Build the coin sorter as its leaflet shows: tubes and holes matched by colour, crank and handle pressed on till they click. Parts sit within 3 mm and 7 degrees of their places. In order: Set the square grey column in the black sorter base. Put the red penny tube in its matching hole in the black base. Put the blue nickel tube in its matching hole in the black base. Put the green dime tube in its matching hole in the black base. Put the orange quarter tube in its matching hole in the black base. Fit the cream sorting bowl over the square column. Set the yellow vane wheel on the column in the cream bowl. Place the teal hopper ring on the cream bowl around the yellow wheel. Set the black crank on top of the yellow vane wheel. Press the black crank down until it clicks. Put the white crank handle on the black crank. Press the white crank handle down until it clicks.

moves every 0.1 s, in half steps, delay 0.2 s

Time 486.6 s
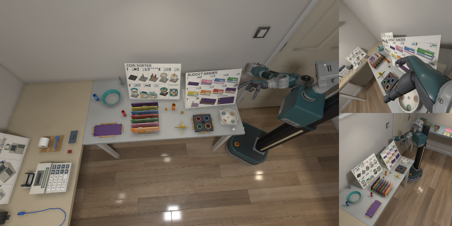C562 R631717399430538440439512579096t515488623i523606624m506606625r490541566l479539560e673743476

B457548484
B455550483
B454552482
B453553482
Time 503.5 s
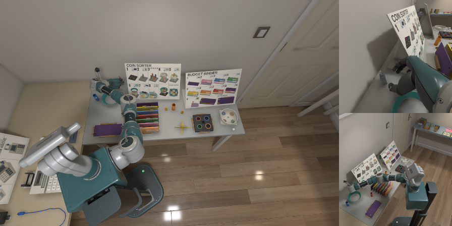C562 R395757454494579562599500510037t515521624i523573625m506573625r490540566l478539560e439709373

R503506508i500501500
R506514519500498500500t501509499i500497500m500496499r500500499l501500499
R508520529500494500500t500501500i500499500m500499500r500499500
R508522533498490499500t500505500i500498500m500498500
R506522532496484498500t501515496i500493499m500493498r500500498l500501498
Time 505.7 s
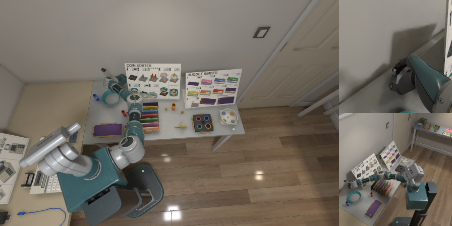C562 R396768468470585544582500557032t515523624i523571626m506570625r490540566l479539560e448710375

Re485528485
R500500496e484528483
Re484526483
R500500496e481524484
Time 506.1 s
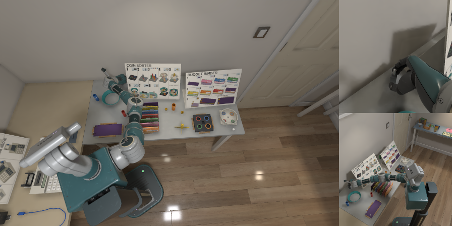C562 R396768468470585543582500558032t515523624i523571626m506570625r490540566l479539560e447716372

R498500495e480524483
Re478522482
Re475520483
hold
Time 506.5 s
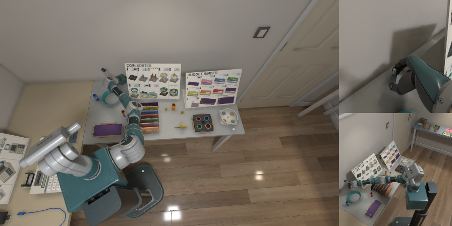C562 R396768468470585543582500557032t515523624i523571626m506570625r490540566l479539560e444721368

R500500496
hold
hold
R499496497
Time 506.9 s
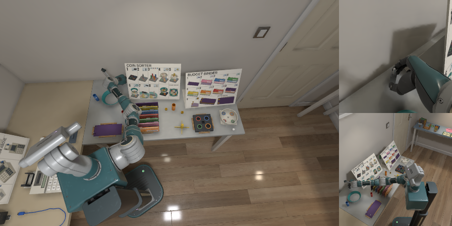C562 R396768467470585543582500557032t515523624i523571626m506570625r490540566l479539560e442724366

hold
R500496500
R504494502
R504494502
hold
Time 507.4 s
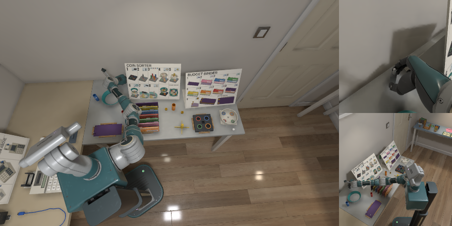C562 R396768468470585544582500557032t515523624i523571626m506570625r490540566l479539560e442724366

hold
Rt500501500i500498500m500499500
Rt500505500i500494500m500495500
hold
Rt500505500i500494500m500495500
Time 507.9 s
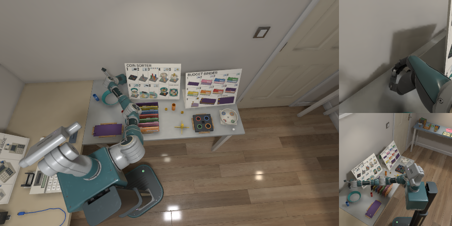C562 R396767468470585544582500557031t515523624i523570626m506570625r490540566l479539560e442724366

Rt500504500i500494500m500495500
Rt500504500i500494500m500495500
Rt500504500i500494500m500495500
Rt500502499i500498499m500499499
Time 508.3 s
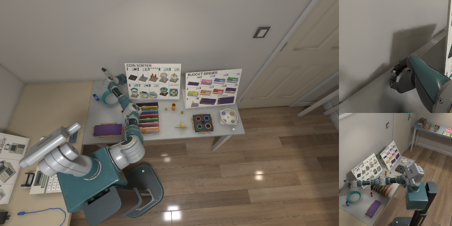C562 R396767468470585544582500557018t515529624i523562626m506563625r490540566l479539560e442724366

Rt501509497i499496498m500497498r500500499l500500499
Rt502517495i499493497m500494497r500500497l500500497
R499496497t502519494i499491497m500492497l501500497
R492482494r500500497
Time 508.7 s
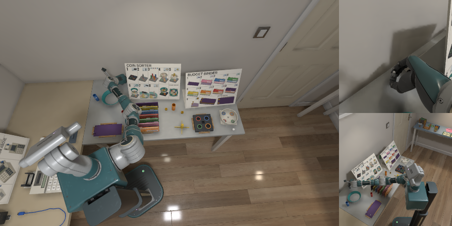C562 R396767468470585544582500557016t515530624i523560625m506562625r490540565l479539559e442724366

R480462490i498490497m499491497r500500497l501501498
R473438479l500500498
R472416467r500500497l500500498
R482406457r499500497l500500498
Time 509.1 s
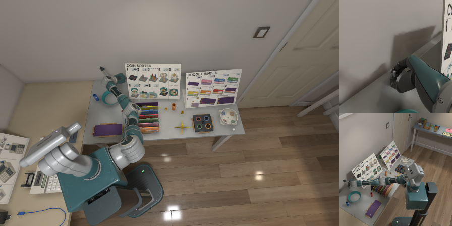C562 R394762467470585544582500557015t515531624i524560626m506561625r491540562l479540556e441723366

R496404451
R516408447m500492496r500501497l500501498
R532410447
R549420449500500500500
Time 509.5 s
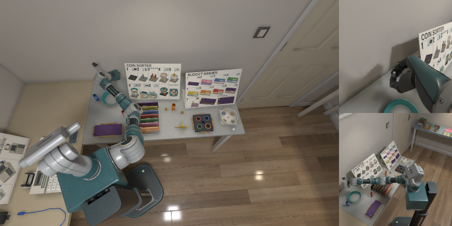C562 R391743458470585544582500557015t514531624i524560626m506561625r490540559l479540553e444724367

R564428450r499501499l500501499
R578438453
R586446456e573502497
R591458459m500493497r500502499e580500494
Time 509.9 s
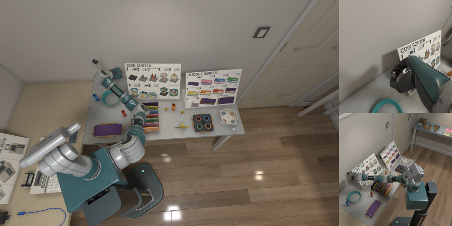C562 R403726447469584544582500557015t514531624i523560626m506561625r490541557l478541552e454725367

R596464462500500500500e582502489
R600472464e586502482
R602478463
R602484463
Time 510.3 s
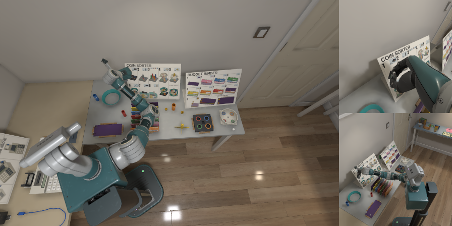C562 R423718439469584544582500557015t514531624i524560626m506561625r490543556l478541551e470726365

R602490465
R602496465
R602498465
R602502465e583500439
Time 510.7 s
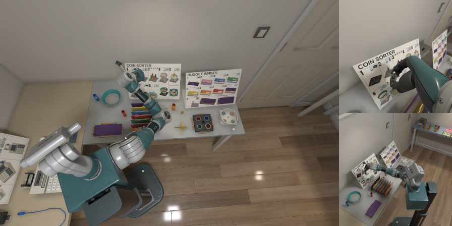C562 R445715432469584544582500558015t514531624i524560626m506561625r490543556l478541551e489727359

R601504462e573504432
R599508461500504500500e557512428
R599510461500510500500
R598514458500514500500
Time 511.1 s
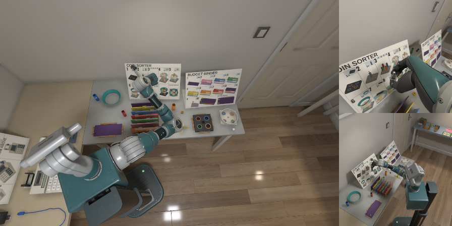C562 R467717425469584544582500558015t514531624i524560626m506561625r490543556l478541551e507727346

R599516457500516500500
R597518456498516499500
R595518452498518499500e510526433
R593520451501520498500t503518494e507524434
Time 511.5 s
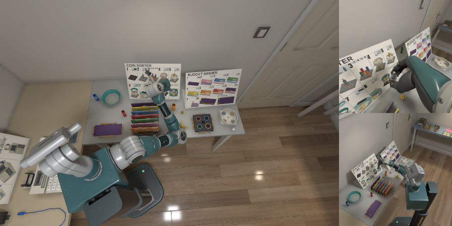C562 R489720417473584547587501549015t514531624i524560626m506561625r490543556l478541551e513733330

R594522449501522498500e503524434
R592524449498522499500e496524437
R590526448498522499500e493520440
R587528448500522500500e493518440
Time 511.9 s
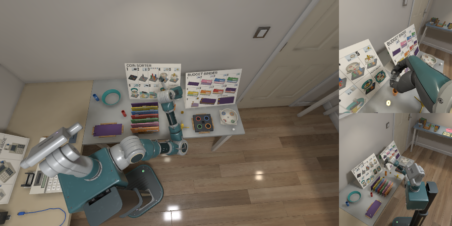C562 R510724407480584550593500536015t515531624i524560626m506561625r490543556l478541551e514739316

R586530448500522500500e492516442
R587532446500522500500e490514445
R585532445498522499500
R584534447499520497500
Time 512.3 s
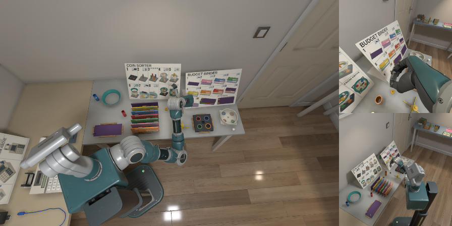C562 R529731396488585552598501521015t515531624i524560626m506561625r490543556l478541551e513743303

R583538448501518498500
R581544447500518500500e485508454
R579548448500516500500e489504456
R572556452500512500500e486504461
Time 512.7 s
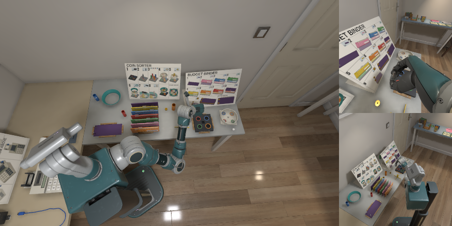C562 R548739385496585553600501507015t515531624i524560626m506561625r490543556l478541551e510746292

R567564458498510499500e483506467
R550562469e483508476
R527556482e484508483
R509536491
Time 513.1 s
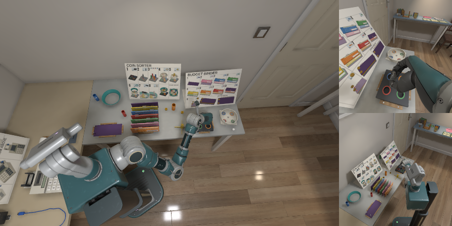C562 R564751376500585553600501498015t515531624i524560626m506561625r490543556l478541551e507747283

R501512498
hold
R497498501
hold
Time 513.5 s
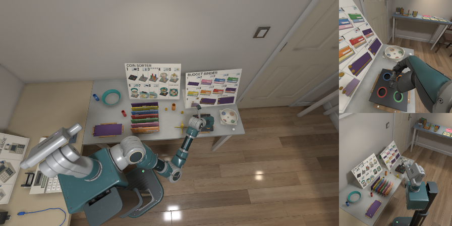C562 R567758374500585553600501498015t515531624i524560626m506561625r490543556l478541551e504748281

hold
hold
R496498503
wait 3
R498504499501498498500
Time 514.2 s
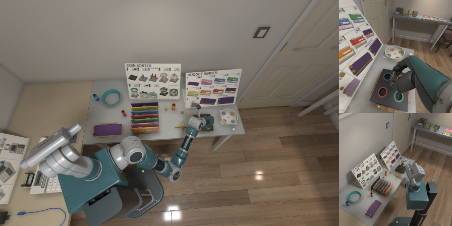C562 R567758375500585553600501498015t515531624i524560626m506561625r490543556l478541551e504748281

R500508500502496496500
R500510500502496496500
R499508502501496498500
R499508502
R499508502
